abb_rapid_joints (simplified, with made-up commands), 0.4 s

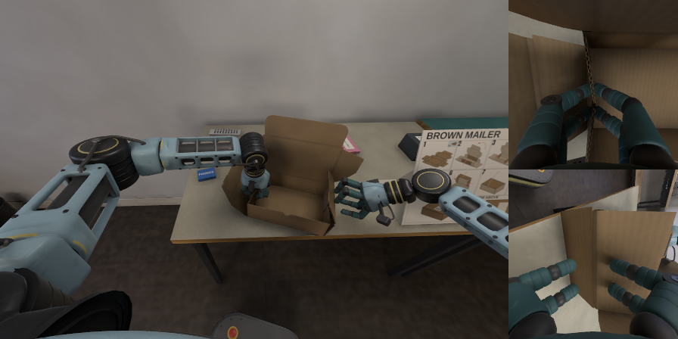R joints 60 57 -71 90 123 -60 -74, 499 -144 79, 1 78 -62, 1 62 79, 38, tips 19 -27 112, 19 27 111, -19 27 111, -19 -27 112. L joints 80 35 -91 99 -108 80 -25, 501 109 45, 17 -1 -99, -2 -100 0, 0, tips 19 6 131, 19 -7 130, -19 -7 129, -19 6 129. Torso joints 632. Base. Camera 130 19 553, 67 18 -72, 25 -97 0
T_ROB_R: MoveAbsJ [60.0,56.8,-71.5,90.1,123.4,-60.3,-74.1], v10, fine, tool0;
T_ROB_R: g_MoveTo 38.1;
T_ROB_R: Set_thumb [18.6,-27.4,111.9];
T_ROB_R: Set_index [18.6,26.9,111.4];
T_ROB_R: Set_middle [-18.6,27.1,111.4];
T_ROB_R: Set_ring [-18.6,-27.2,111.5];
T_ROB_L: MoveAbsJ [80.0,35.4,-91.3,99.3,-108.2,79.8,-25.2], v10, fine, tool0;
T_ROB_L: g_MoveTo 0.0;
T_ROB_L: Set_thumb [19.1,6.4,131.0];
T_ROB_L: Set_index [18.6,-6.8,129.6];
T_ROB_L: Set_middle [-18.6,-7.3,129.1];
T_ROB_L: Set_ring [-18.6,6.3,129.0];
Set_torso [631.8];
Set_base [0.0,0.0,0.0];

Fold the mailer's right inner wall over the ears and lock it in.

T_ROB_R: MoveAbsJ [66.3,51.3,-76.7,93.1,110.2,-59.9,-59.3], v80, fine, tool0;
T_ROB_R: g_MoveTo 38.5;
T_ROB_R: Set_thumb [18.6,-28.0,111.7];
T_ROB_R: Set_index [18.6,27.3,111.6];
T_ROB_R: Set_middle [-18.6,27.4,111.6];
T_ROB_R: Set_ring [-18.6,-27.6,111.6];
T_ROB_L: MoveAbsJ [79.6,35.3,-91.6,98.9,-108.4,79.4,-25.4], v10, fine, tool0;
T_ROB_L: Set_thumb [18.7,-8.4,123.6];
T_ROB_L: Set_index [18.6,9.3,121.7];
T_ROB_L: Set_middle [-18.6,9.1,120.4];
T_ROB_L: Set_ring [-18.6,-9.7,120.4];
Set_base [0.1,-0.1,0.0];
